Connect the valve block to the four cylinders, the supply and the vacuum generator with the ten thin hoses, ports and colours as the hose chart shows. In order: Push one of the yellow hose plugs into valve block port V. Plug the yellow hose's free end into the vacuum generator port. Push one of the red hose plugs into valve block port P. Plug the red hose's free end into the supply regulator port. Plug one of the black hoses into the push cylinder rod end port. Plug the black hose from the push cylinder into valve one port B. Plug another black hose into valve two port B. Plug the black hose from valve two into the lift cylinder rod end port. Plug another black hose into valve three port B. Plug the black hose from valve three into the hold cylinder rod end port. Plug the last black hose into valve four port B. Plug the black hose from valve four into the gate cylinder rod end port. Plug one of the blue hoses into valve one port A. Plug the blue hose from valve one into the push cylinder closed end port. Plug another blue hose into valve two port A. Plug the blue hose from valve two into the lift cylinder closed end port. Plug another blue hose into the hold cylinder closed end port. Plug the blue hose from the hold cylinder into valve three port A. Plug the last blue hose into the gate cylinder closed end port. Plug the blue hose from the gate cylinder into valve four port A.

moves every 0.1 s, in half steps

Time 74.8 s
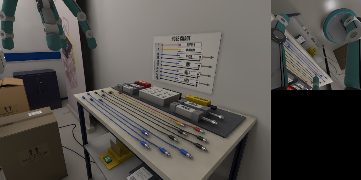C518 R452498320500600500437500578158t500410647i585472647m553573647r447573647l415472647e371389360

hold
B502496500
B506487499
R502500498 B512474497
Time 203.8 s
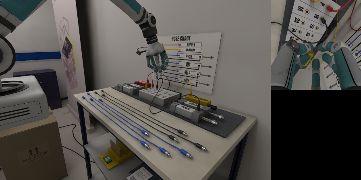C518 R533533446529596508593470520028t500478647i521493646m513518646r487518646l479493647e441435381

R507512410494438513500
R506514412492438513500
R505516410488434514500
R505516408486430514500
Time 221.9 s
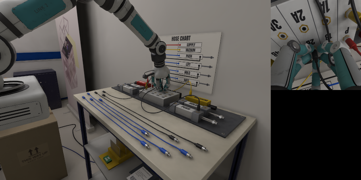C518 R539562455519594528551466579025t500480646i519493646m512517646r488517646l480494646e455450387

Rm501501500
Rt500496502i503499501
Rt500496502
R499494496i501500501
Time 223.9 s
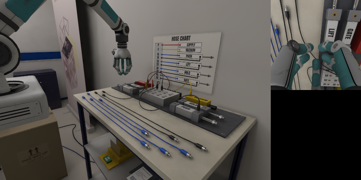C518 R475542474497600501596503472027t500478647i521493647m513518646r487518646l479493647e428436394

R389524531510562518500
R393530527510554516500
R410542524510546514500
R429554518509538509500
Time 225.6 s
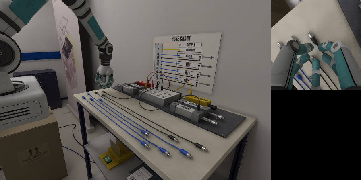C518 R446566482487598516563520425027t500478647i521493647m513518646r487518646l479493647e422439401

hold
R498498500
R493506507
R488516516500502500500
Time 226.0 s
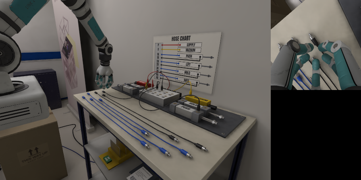C518 R445567484487598516563520425027t500478647i521493646m513518646r487518646l479493647e422439401

R487526518
R492530513500504500500
R495528505
R498522502
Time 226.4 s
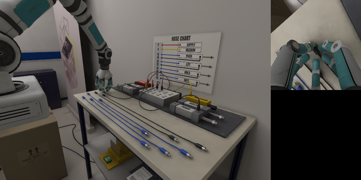C518 R443574487487598516561520424027t500478647i521493647m513518646r487518646l479493647e423444406

R498516498
R501510496
R501504496
R499502496
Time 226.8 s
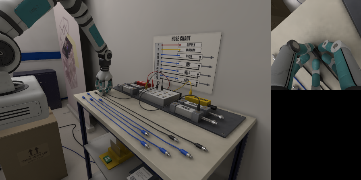C518 R443575487487598516561521424027t500478647i521493646m513518646r487518646l479493647e423445407

R496502499
R496502501
R496502501t500499500
R494502501t500501500i499501500r501499500l502501500
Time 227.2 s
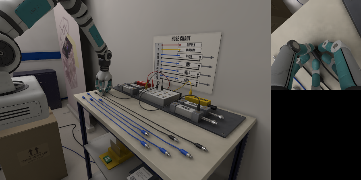C518 R443576488487598516561521424027t500479646i521493646m513518646r487518646l479493647e423445408

R494500501t500504500i495502500m498497500r502496500l505502500
R496500499t500500501
R498500498t500498501i495501500m498497501r503496500l505502500
R498500498i495501500m497497500r500501500l505502500
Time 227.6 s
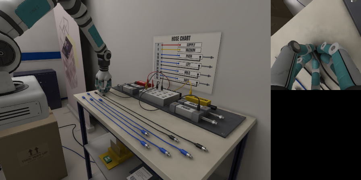C518 R442576489487598516561520424021t500480647i516495647m511515647r489514647l484495647e422446408

Rt500498500i495501500m497496500l505502500
R498500500i495502500m497495500l506502500
Ri495502500m500499500l502500500
R500496498t500502499i497501498m498498498r502497499l504501498
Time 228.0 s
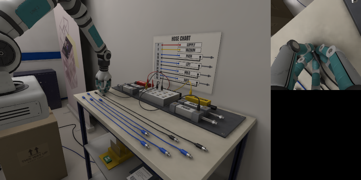C518 R442576489487598516561520424022t500479646i512496648m510513648r488516647l487496648e422446408

R500492498t500506498i493501496m495494496r505493497l509502495
R500486498t500505498i493502495m495494496
R498478498t500502499i495502497m497496497r503496498l507502496
R499476496i494502496r502498498
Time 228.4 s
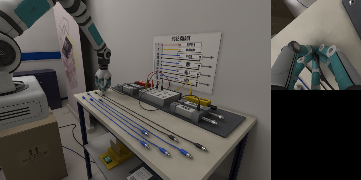C518 R441573489487598516561520424014t500483645i512497647m508511646r491512645l487496647e422445407

R501482496i495501497
Rm497497498
Rr502498499
Ri494502497l507502496
R500496498t500502499i491503495m496494496r504496497l510503494
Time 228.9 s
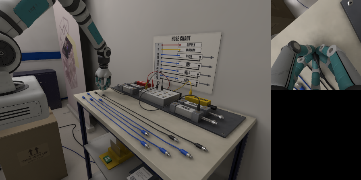C518 R442571489487598516561520424014t500483645i512496646m508511645r491512645l487496647e421444406

R503486492t500508496i483505489m490487491r509489492l518506488
R508472485t500515491i474508481m485480483r514481484l527508480
R515452478498494498500t500515491i472509478m484479481r515480483l529509477
R522434473495486495500
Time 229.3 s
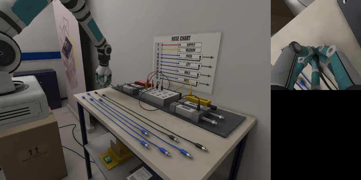C518 R443567487487598516562520424008t500486643i511496646m507508644r492509644l488496646e421440403

R534420475490472488500t500514491i471510476m484479480r515481483l531510475
R547412482484456482500t500515489i470510474m483478478r515480481l532510473
R561414499481444477500t500516489i469511473m482477477r516480480l533510472
R571422514482438471500
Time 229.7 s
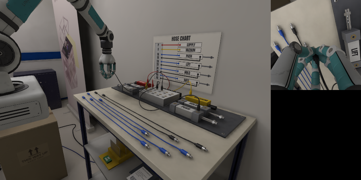C518 R454548483497600503584504446007t500487643i510496645m507508644r492509643l488496646e420436399

R577434527484438467500
R580444536489438466500
R581466542492444469500
R575490539496452473500t500517489i469510474r516479480l533510473
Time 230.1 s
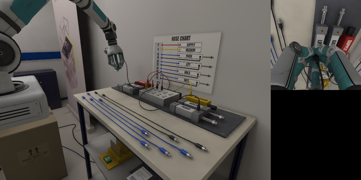C518 R472536491521598498597479489007t500487643i510497645m507508644r493509643l488496646e422440403

R551526525499466482500
R527552512501482490500
R510554503501492494500
R502542498
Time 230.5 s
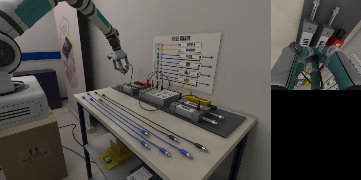C518 R480545495530595502595470506007t500487643i510496646m507508644r492509643l488497646e424445407

R499522496
hold
hold
R492516501500500498500
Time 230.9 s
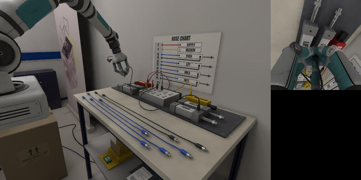C518 R480548495530595502595470506007t500487643i510496646m507508644r492509643l488497646e424446408

R485536506501500496500
R483546508501500494500
R487542504503500494500
R494534499
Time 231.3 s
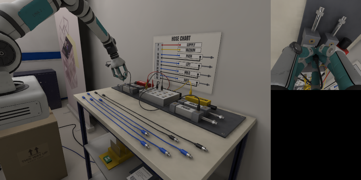C518 R477557497534594502594466506007t500487643i510496646m507508644r492509643l488497646e423450411

R499524496500500498500
R498512498
hold
hold
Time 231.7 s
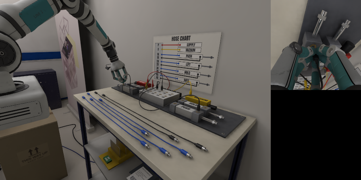C518 R477561497535594502594465506007t500487643i510496646m507508644r492509643l488497646e423451412

hold
R501500496
R501506496
R500510498
R500512498
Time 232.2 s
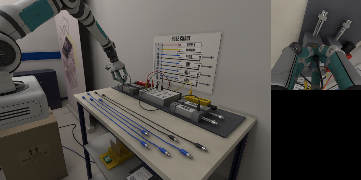C518 R477562497535594502594465506007t500487643i510497645m507508644r493509643l488497646e424452413

R498516498
R498520498
R500522498
R500524498
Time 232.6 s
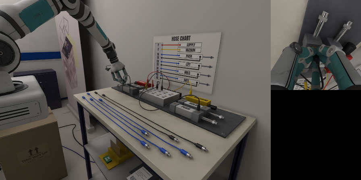C518 R477563497535594503594465506007t500488643i510497645m507509644r493510643l488498646e424452413

R501524496
R500520498
R500522498
hold
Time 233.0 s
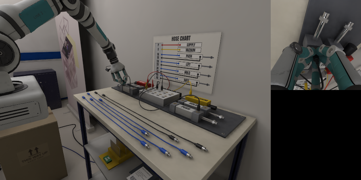C518 R477564497535594503593465506007t500488643i510497645m506509644r493510643l488498646e424453414

hold
R500512498
R500504498
R500500498
R500496498
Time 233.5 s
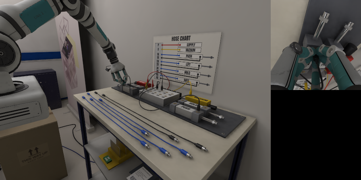C518 R477564497535594502594465506007t500488643i510497645m506508644r493509643l488497646e424453413

R500494498
R500492498
hold
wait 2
R498500498
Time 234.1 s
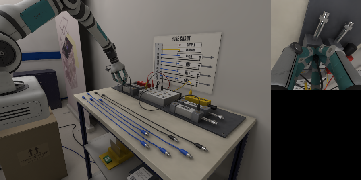C518 R477564497534594502594466506007t500487643i510496646m507508644r493509643l488497646e424452413

R498506498502500498500
R498512498
R500516498
R500516498
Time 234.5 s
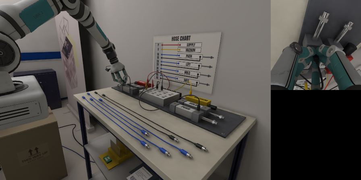C518 R477564497535594503593465506007t500488643i510497645m506508644r493509643l488497646e424452413

hold
hold
R500510498
R500504498t500516489
R500502498t500510493i478507483m488483485r512485487l525506482
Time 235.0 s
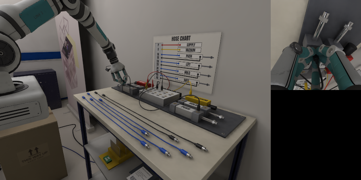C518 R477564497535594503593465506007t500488643i510497645m506508644r493509643l488497646e424452413

R500500498t500499500i496502495m498497497r503497498l507501494
R500498498t500492503i509497500m505508502r496507503l493497500
R498496498t500491503i511497501m506510502r494509503l491496500
Rt500491503i511497502m507510503r494509503l491496501
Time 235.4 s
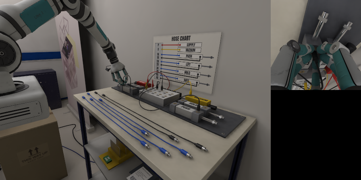C518 R477563497535594503593465506023t500479646i518494646m511516646r488516646l482494646e424452413

R499498496t500497502i505498502m503505502r497504502l495498501
Rt500499501i501500501m501501501l499500501
hold
R501496496
R501470496
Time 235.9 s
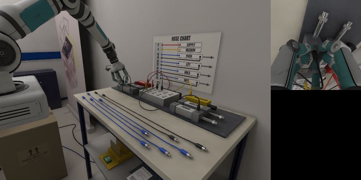C518 R477563497535594503593465506028t500478646i521493647m513518647r487518647l479493647e424452413

R501438496
R499406496500496502500
R501390490500490502500
R515388468499482504500
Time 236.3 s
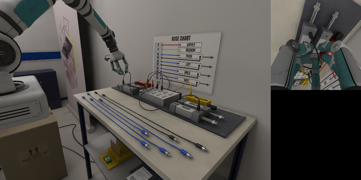C518 R477542495534594505593466511029t500478647i521493647m513518647r487518647l479493647e422444406

R529402439499472508500
R541442411499466510500
R550482390497462510500
R555504383495460509500
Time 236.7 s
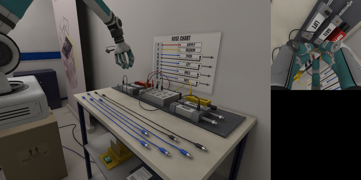C518 R485532478526596511590472532029t500478647i521493647m513518647r487518647l479493647e423431390

R555510381495456509500
R555514381492452511500
R555514381490450511500
R555514383491448509500
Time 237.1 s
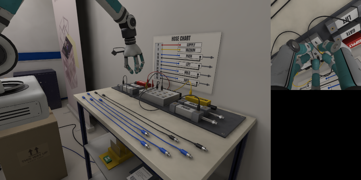C518 R499535449513598513572482567029t500478647i521493647m513518647r487518647l479493647e427426377

R555512383491446509500
R555512383487446508500
R555514383487446506500
R553516382485444504500
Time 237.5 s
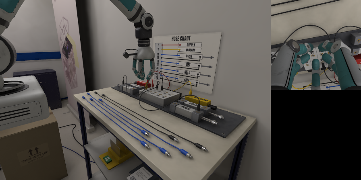C518 R511539424502600508539492592029t500478647i521493647m513518647r487518647l479493647e434427370

R553514382485444504500
R553512384486446502500
R555514385484446500500
R555514385484448498500
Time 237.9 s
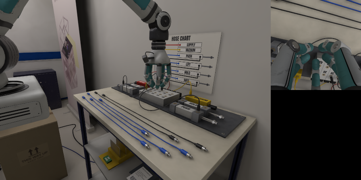C518 R523542398500600498499502600029t500478647i521494647m513518647r487518647l479493647e441429365

R553514384486448498500
R553514382486450496500
R553514382487454494500
R553514384489458494500
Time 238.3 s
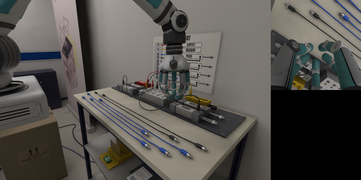C518 R535546372504599490463511592029t500478647i521494647m513518647r487518647l479493647e446431358

R550518388489460494500
R547532398491466493500
R538546415493472493500
R526558445493478495500
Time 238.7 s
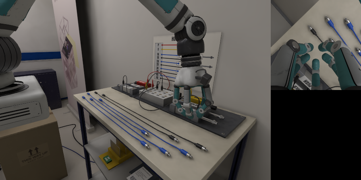C518 R545554351510598486443517580029t500478647i521493647m513518647r487518647l479493647e453435352

R514566474495484495500
R505558493497490495500
R498542500498496498500
R498522502
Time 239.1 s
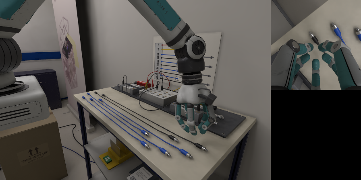C518 R546566349512598485438520576029t500478647i521494647m513518647r487518647l479493647e459440351

hold
R498498500
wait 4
R498498502
hold
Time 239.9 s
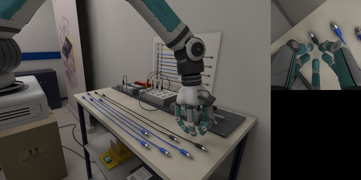C518 R546566349513598485438520576029t500478647i521493647m513518647r487518647l479493647e459440351

hold
hold
R502506486
R505516477
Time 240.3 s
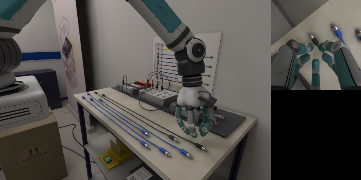C518 R546567348513598485438520576029t500478647i521494647m513518647r487518647l479493647e460440351

R508526475
R505530480
R502528488
R499522496
